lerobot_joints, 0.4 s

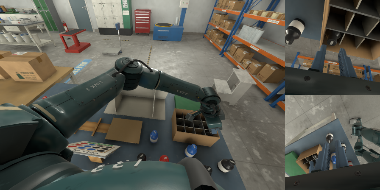R joints 115 82 -95 124 -76 104 -47, 331 -350 321, 0 0 -100, -100 0 0, 13. L joints 87 -4 -108 70 -85 46 -3, 474 -173 131, 10 -44 -89, 97 24 -1, 27. Torso joints 453. Base. Head 23 43. Camera 106 32 586, 68 28 -68, 39 -92 0
{"right_j1.pos": 114.8, "right_j2.pos": 82.4, "right_j3.pos": -95.3, "right_j4.pos": 124.0, "right_j5.pos": -76.4, "right_j6.pos": 104.2, "right_j7.pos": -46.7, "right_grip.pos": 11, "left_j1.pos": 87.0, "left_j2.pos": -3.9, "left_j3.pos": -107.6, "left_j4.pos": 70.4, "left_j5.pos": -84.9, "left_j6.pos": 45.8, "left_j7.pos": -2.9, "left_grip.pos": 24, "t1.pos": 453.1, "forward.pos": 0.0, "left.pos": 0.0, "turn_left.pos": 0.0, "pan.pos": 22.8, "tilt.pos": 42.9}

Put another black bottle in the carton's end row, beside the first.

{"right_j1.pos": 114.7, "right_j2.pos": 82.4, "right_j3.pos": -95.2, "right_j4.pos": 124.1, "right_j5.pos": -76.5, "right_j6.pos": 104.1, "right_j7.pos": -46.7, "right_grip.pos": 11, "left_j1.pos": 93.2, "left_j2.pos": 12.5, "left_j3.pos": -111.4, "left_j4.pos": 91.3, "left_j5.pos": -88.7, "left_j6.pos": 42.4, "left_j7.pos": 4.3, "left_grip.pos": 40, "t1.pos": 453.5, "forward.pos": -0.1, "left.pos": 0.0, "turn_left.pos": 0.0, "pan.pos": 22.8, "tilt.pos": 42.9}
